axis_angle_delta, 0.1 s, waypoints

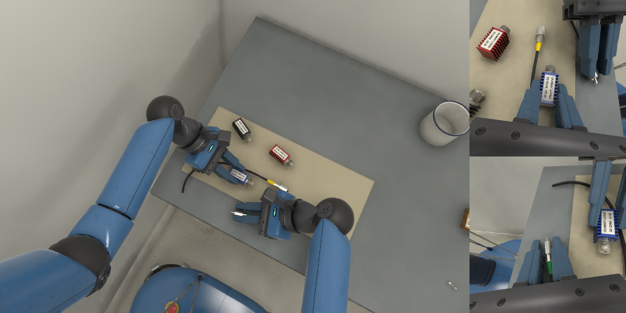R 403 54 17, -23 73 -64, 95 30 0, 17. L 477 112 23, -1 -71 -71, -100 2 0, 24. Base. Camera 268 3 871, 27 14 -95, 48 -88 0

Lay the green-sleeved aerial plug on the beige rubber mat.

right position: 0.0 0.0 -0.2; rotation: -0.91 0.22 -0.34 0.2; gripper: 3.4
left position: 0.0 0.0 0.1; rotation: -0.47 0.87 -0.12 0.1; gripper: 3.8
base: 0.0 0.0 0.0
